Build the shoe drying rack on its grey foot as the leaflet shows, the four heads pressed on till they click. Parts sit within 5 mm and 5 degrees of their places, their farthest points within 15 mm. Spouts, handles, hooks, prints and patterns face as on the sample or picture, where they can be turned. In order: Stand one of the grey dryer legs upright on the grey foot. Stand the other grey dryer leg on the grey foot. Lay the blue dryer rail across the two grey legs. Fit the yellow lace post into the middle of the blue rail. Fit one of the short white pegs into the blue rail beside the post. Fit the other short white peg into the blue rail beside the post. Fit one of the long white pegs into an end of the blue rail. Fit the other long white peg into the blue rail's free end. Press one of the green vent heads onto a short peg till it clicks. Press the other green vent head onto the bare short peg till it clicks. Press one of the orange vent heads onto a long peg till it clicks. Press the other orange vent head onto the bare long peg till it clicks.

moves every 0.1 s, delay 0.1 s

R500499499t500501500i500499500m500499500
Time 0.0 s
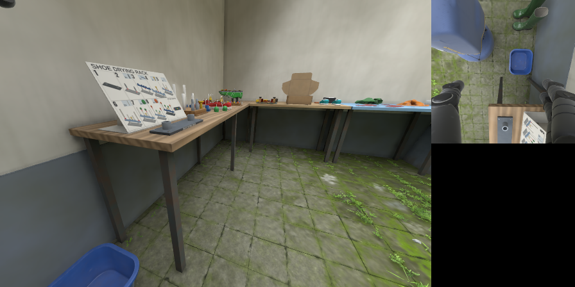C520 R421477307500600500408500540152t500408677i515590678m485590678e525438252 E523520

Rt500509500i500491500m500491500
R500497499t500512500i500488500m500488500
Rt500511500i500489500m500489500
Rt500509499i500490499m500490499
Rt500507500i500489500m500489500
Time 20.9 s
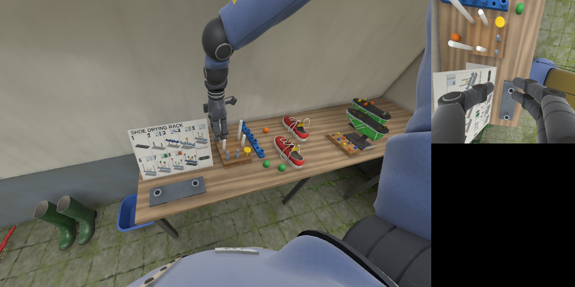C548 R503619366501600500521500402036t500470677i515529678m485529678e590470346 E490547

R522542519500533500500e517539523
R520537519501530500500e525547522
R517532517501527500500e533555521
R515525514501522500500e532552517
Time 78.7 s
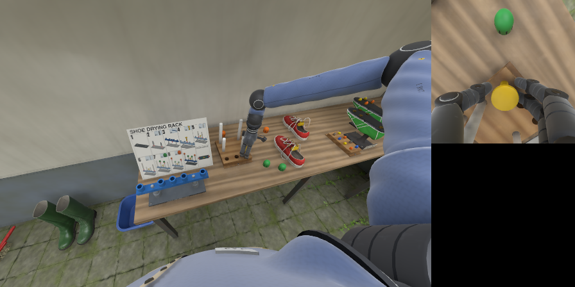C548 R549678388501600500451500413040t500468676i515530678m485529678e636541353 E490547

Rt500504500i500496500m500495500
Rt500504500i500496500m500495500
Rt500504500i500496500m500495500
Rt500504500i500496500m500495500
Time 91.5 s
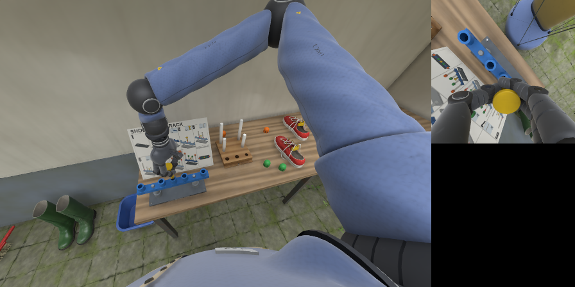C548 R450642332495600498452496413000t500487674i515499674m485516678e546519375 E490547

R499507499504500505500
R499508499
R500508499
R499509499
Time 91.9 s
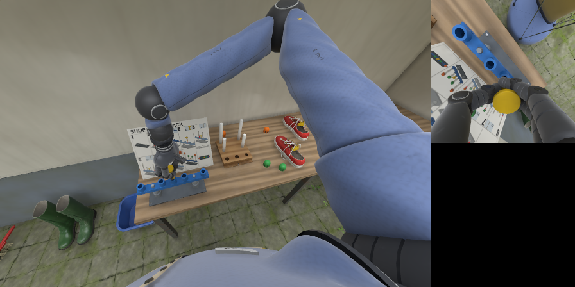C548 R450646332490600502452497412000t500487674i515500675m485516678e547523376 E490547

R499509499
R499505499
Rt500530483i500500501m500461477
Rt500533479i500496499m500458474
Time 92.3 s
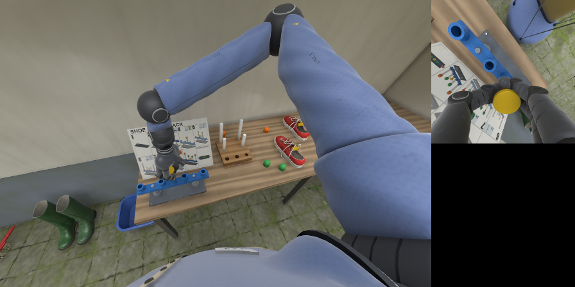C548 R450648332490599502452497412000t500487674i515499675m485516678e547525376 E490547

Rt500537476i500493498m500456472
R500502499i500494498
R500508499
R499514498t500536476m500456471
R499516498500500500500
R500515498
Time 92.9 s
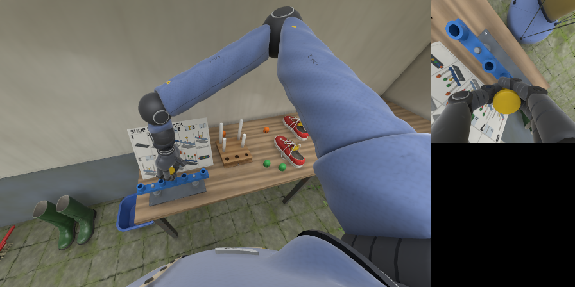C548 R450651332490599502452497412000t500487674i515499675m485516677e547528377 E490547

hold
R499504498
hold
hold
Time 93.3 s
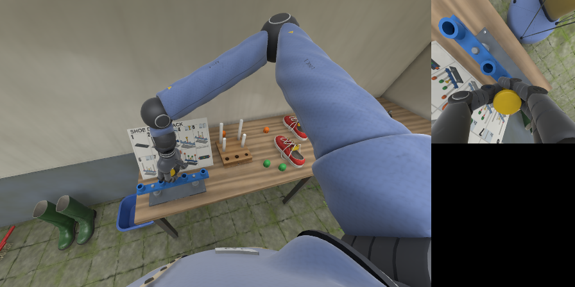C548 R450654333490599502452497412000t500488674i515499675m485516677e547529378 E490547

R499501498t500519490i500498499m500475488
R499499499t500499500i500499500m500499500e500496499
Rt500498500i500501500m500501500e500496499
Rt500498500i500503500m500502500
R500499498t500497500i500505501m500503500
